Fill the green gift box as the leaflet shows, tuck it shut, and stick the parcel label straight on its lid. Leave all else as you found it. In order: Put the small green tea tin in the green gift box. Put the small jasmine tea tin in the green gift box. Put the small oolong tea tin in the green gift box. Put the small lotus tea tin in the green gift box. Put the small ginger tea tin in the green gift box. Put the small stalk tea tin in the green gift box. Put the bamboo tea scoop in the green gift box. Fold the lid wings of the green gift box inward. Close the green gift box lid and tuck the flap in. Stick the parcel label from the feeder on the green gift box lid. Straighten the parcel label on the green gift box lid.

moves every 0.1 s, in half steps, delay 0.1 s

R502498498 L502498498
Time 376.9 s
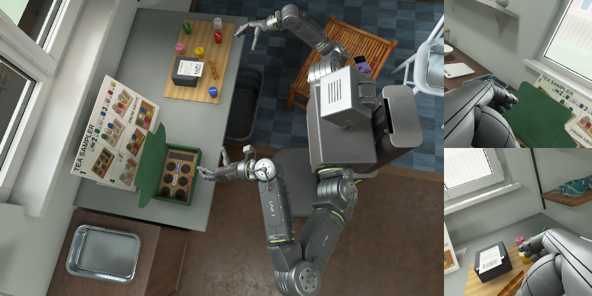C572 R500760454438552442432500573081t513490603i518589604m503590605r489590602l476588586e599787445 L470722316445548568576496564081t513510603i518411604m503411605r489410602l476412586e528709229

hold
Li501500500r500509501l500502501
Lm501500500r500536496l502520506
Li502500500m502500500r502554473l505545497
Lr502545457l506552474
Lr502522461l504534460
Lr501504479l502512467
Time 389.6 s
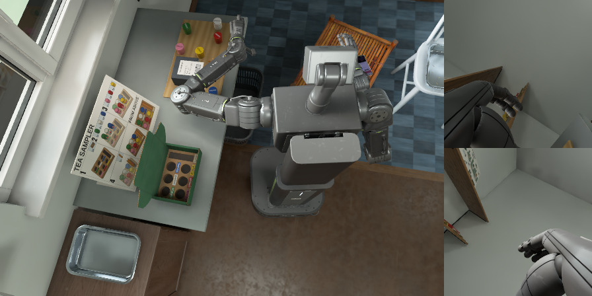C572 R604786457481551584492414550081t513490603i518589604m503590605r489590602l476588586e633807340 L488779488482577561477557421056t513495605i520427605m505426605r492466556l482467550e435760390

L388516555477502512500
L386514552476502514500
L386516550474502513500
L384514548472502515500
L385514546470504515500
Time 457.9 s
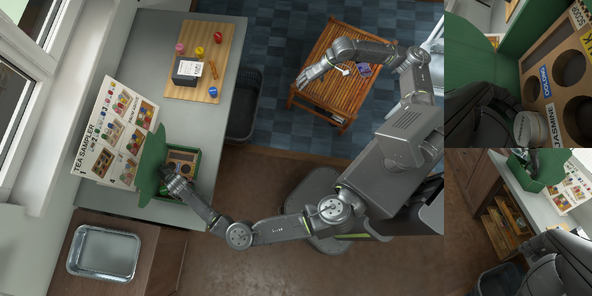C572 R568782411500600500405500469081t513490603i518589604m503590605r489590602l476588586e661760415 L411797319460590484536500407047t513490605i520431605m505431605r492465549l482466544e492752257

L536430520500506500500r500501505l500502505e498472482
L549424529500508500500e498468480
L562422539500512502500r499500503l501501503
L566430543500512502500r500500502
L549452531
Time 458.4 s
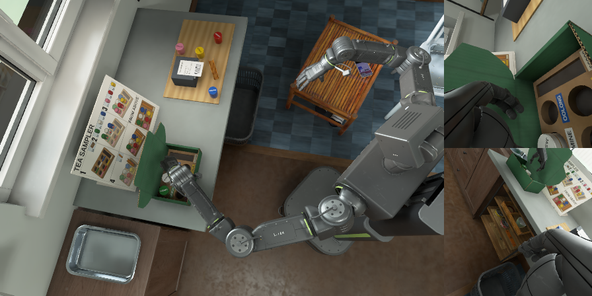C572 R569782411500600500405500469081t513490603i518589604m503590605r489590602l476588586e661760415 L422782327458590487529500404047t513490605i520431605m505431605r492465554l482467549e492746252

L526476517l500500501
L510492505502502498500r500501501
hold
hold
B500500499
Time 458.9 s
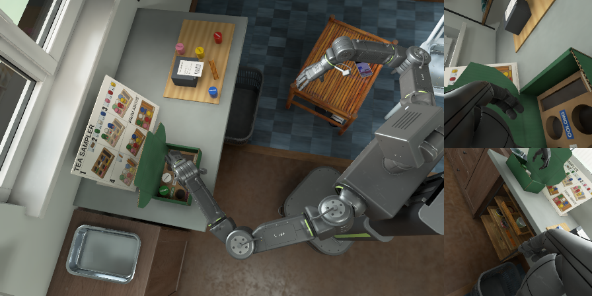C572 R568782411500600500405500469081t513490603i518589604m503590605r489590602l476588586e661760415 L424780328458590488528500404047t513490605i520431605m505431605r492466555l482467550e492746252

B503497491
B508491476
B514484460
B518478446
B521475437
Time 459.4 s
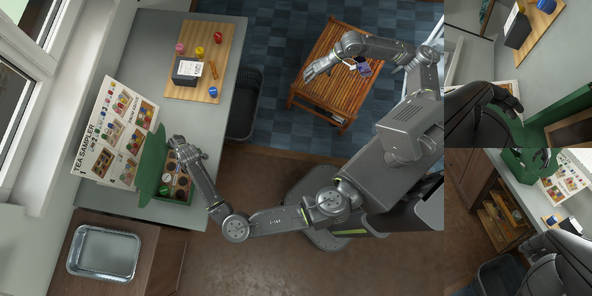C572 R585782426500600500402500482081t513490603i518589604m503590605r489590602l476588586e674760417 L431781364457590494515500401047t513490605i520431605m505431605r492466555l482467550e488746274

B522474434
B522474435
B519477441
B516481452
B511487467
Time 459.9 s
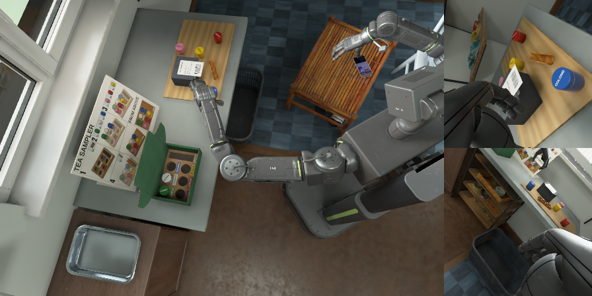C572 R614783444500600500400500502081t513490603i518589604m503590605r489590602l476588586e702760417 L450780414457590502495500400047t513490605i520431605m505431605r492466555l482467550e489746319

B505494485
hold
hold
hold
hold
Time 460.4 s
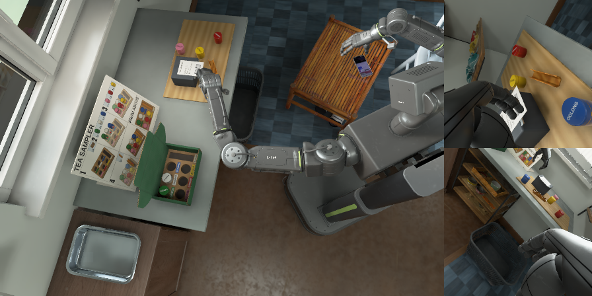C572 R617782445500600500400500504081t513490603i518589604m503590605r489590602l476588586e706760417 L453780419457590504492500400047t513490605i520431605m505431605r492466555l482467550e489746324

hold
hold
hold
L528510503500496500500t500502500i500498500m500498500
L551524509500490498500t500505500i500495500m500495500
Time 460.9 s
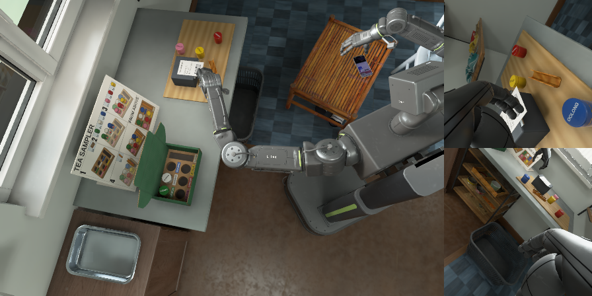C572 R618782445500600500400500504081t513490603i518589604m503590605r489590602l476588586e706760417 L454781420457590503493500400047t513491605i520431605m505431605r492466555l482467550e489746324

L552538507500490498500
L532540497500490498500t500503500
L513528493
L505514492
hold
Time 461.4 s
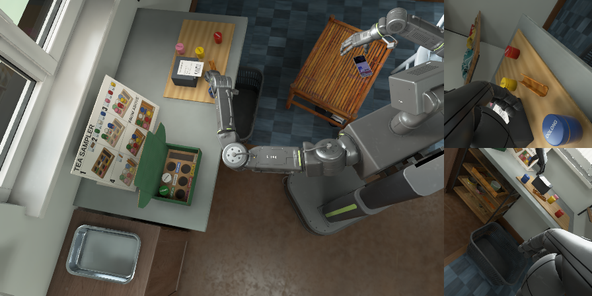C572 R618782446500600500400500504081t513490603i518589604m503590605r489590602l476588586e706760417 L461788420458591501499500400056t513495605i520426605m505427605r492466555l482467550e490748323

hold
hold
L500526500
L500552500
L502564500
L502558498
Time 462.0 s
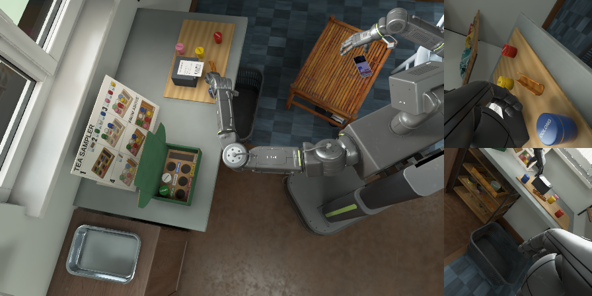C572 R618782446500600500400500504081t513490603i518589604m503590605r489590602l476588586e706760417 L461793420458591501499500400056t513495605i520426605m505427605r492466555l482467550e490751324

L502546498
L502534498
L502518498
hold
hold
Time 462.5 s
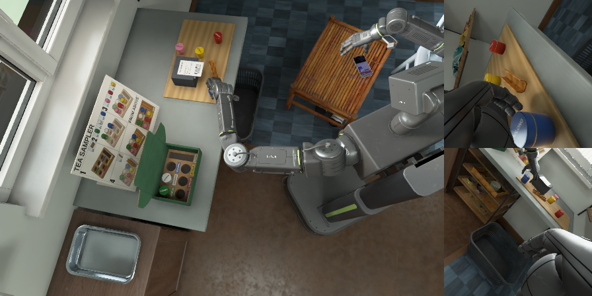C572 R618782446500600500400500504081t513490603i518589604m503590605r489590602l476588586e706760417 L461802420458591501499500400056t513495605i520426605m505427605r492466555l482467550e491753324

hold
Lt500497500i500503500m500503500
Lt500491500i500509500m500508500
Lt500488500i500512500m500512500
Lt500499500i500502500m500503500
Lt500494500i500502500m500502500r500500499l500500499
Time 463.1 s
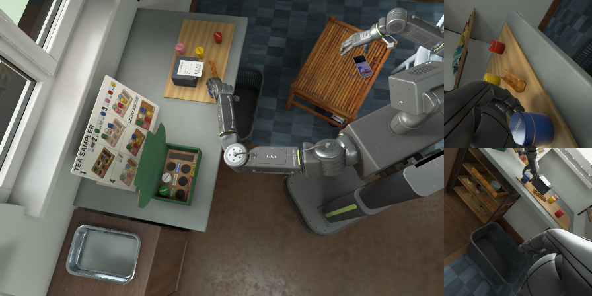C572 R618782446500600500400500504081t513490603i518589604m503590605r489590602l476588586e706760417 L461802420458591501499500400039t513487605i520435605m505436605r492466555l482467550e491753324

Lt501488498i499505499m500504499r500500498l500500498
Lt501480496i499510499m500509498r500500497l501500498
L500486498t501483496l501499498
L500472498t501483496i499511498m499510498r500500498l501499498
L500452498500502502500r500500498
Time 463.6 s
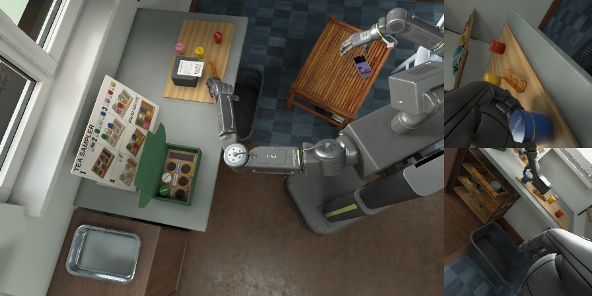C572 R618782446500600500400500504081t513490603i518589604m503590605r489590602l476588586e706760417 L461800420458591501499500400035t513484604i520436605m505436605r492466552l483467547e491753324

L500436496i499511498r500500498l500500498
L495420491498504504500m500509498r500500498l500500498
L489408487495504506500
L481398486495506508500r500500498l500500498
L477400488495508510500
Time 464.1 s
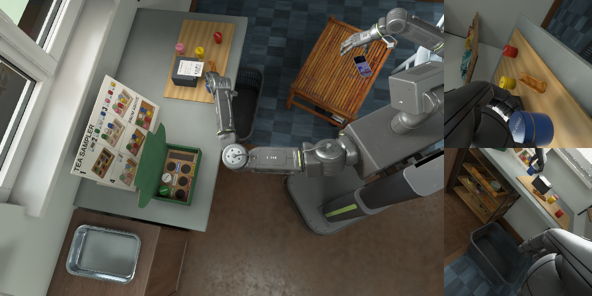C572 R618782446500600500400500504081t513490603i518589604m503590605r489590602l476588586e706760417 L458781418454589500495498400035t513484604i520436605m505437605r492466549l482467544e489747323

L481430490
L490464495r500499499l500499499
hold
hold
hold
L502498498r499499499l500499499 B500500501
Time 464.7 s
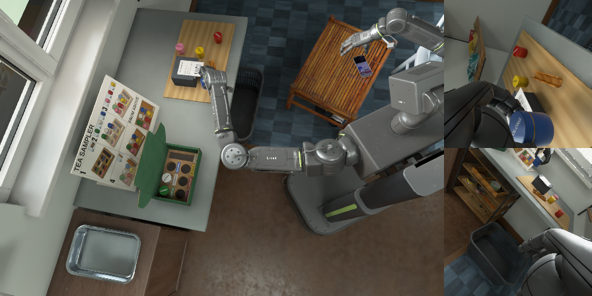C572 R618782446500600500400500504081t513490603i518589604m503590605r489590602l476588586e706760417 L456774418452588500493496400035t513484604i520436605m505437605r492466548l482466543e489744323

B498502509
B494506524
B491510540
B488512554
B485514563
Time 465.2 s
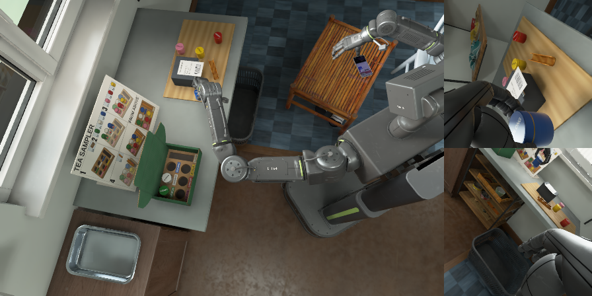C572 R602782440500600500400500493081t513490603i518589604m503590605r489590602l476588586e693760421 L445774394453588495505496400035t513484604i520436605m505437605r491465547l482465542e488744303

B484516567
B484516566
B486514561
B488511550
B492508536
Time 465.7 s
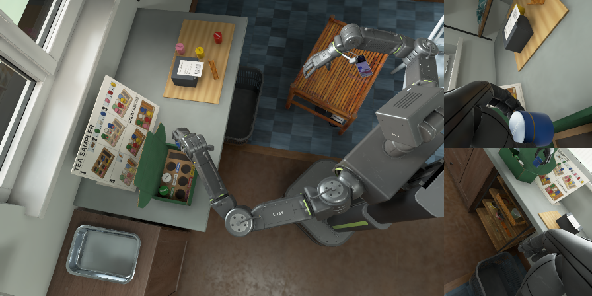C572 R571782420500600500405500469081t513490603i518589604m503590605r489590602l476588586e665760424 L429775338456588484528497404035t513484604i520436605m505437605r491465547l482465542e493744263

B496504519
hold
hold
hold
hold
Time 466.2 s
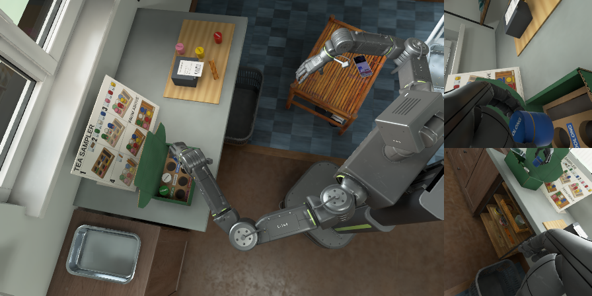C572 R569782419500600500405500468081t513490603i518589604m503590605r489590602l476588586e661760425 L429774334456588483530496405035t513484604i520436605m505437605r491465547l482465542e494744258

L499502494
L479524486502498498500
L456548477504496496500
L446562478507492495500
L447562484507492495500
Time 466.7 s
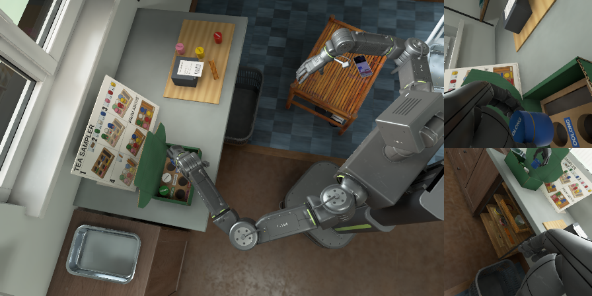C572 R569782419500600500405500468081t513490603i518589604m503590605r489590602l476588586e661760425 L421783331459590484533498406035t513484604i520436605m505437605r491465547l482465542e494747259

L460552498506492497500
L471540505504494498500
L485524506
L496510504502498500500t500482496r500499500
hold
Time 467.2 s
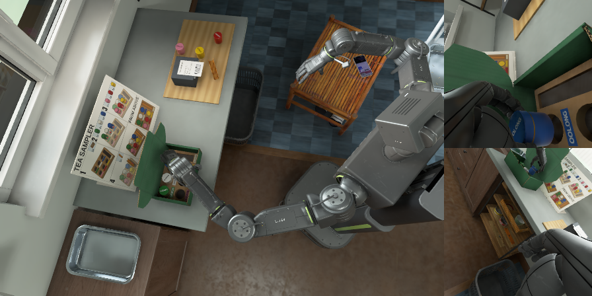C572 R569782419500600500405500468081t513490603i518589604m503590605r489590602l476588586e661760425 L416790332461591485536500407035t512484604i520436605m505437605r491464547l482465542e494750264

hold
hold
L494508501
L485518505
L483528504
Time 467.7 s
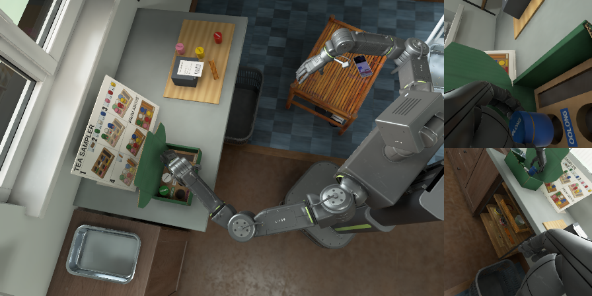C572 R569782419500600500405500468081t513490603i518589604m503590605r489590602l476588586e661760425 L415792332461591485536500407035t512484604i520436605m505437605r491464547l482465542e493751266

L487530505
L494524501
L500516500
L502514498
L502518498
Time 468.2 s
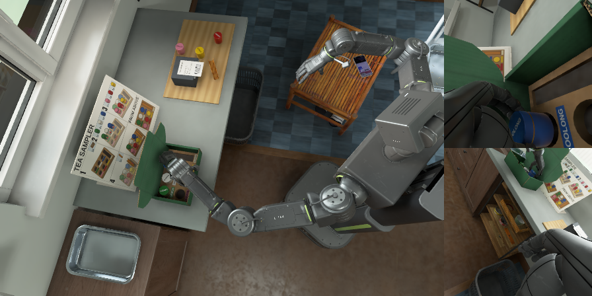C572 R569782419500600500405500468081t513490603i518589604m503590605r489590602l476588586e661760425 L413797333461591485536500407035t512484604i520436605m505437605r491464547l482465542e493753269

L502520500
L502522500
L502520500t502482496m500509497
L502518498
hold
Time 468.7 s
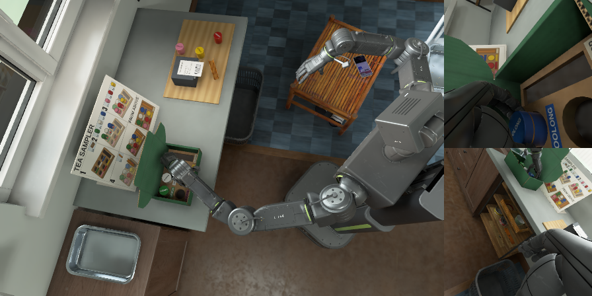C572 R569782419500600500405500468081t513490603i518589604m503590605r489590602l476588586e661760425 L413802333461591485536500407035t512484604i520436605m505437605r491464547l482465542e494755270

hold
hold
Lt502487497i499507499m500507498
Lt500495500i500502500m500502500
Lt500501500i500499500m500499500
Li500499500
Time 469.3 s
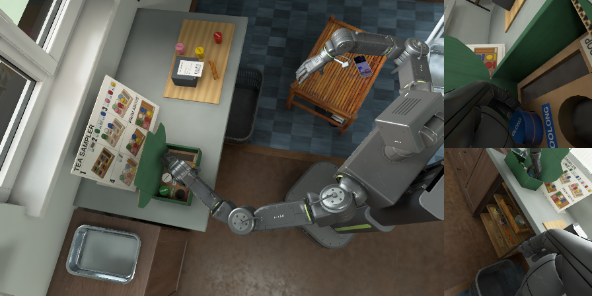C572 R569782419500600500405500468081t513490603i518589604m503590605r489590602l476588586e661760425 L413802333461591485536500407037t512485605i520436605m505437605r491464547l482465542e494755270

Lt500501500i500498500m500498500
Lt500502500i500498500m500498500
Lt500505500i500496500m500495500r500501501l500501501
Lt500504500m500496500r500500503l501502502
Li500498500r500501503l500501503
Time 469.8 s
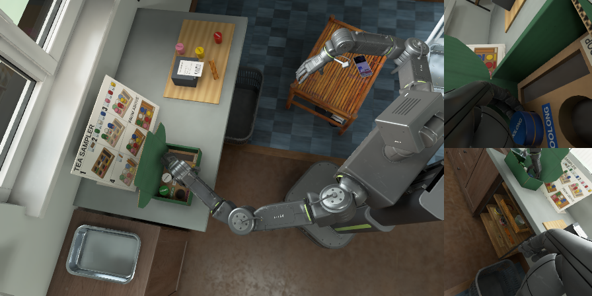C572 R569782419500600500405500468081t513490603i518589604m503590605r489590602l476588586e661760425 L413802333461591485536500407045t512489605i520432605m505432605r491465548l482465543e494755270

Lr500501506l501502504
Ll500501505
L502486498r500501504
L504472500r500500502
L515456506500498498500l500500501
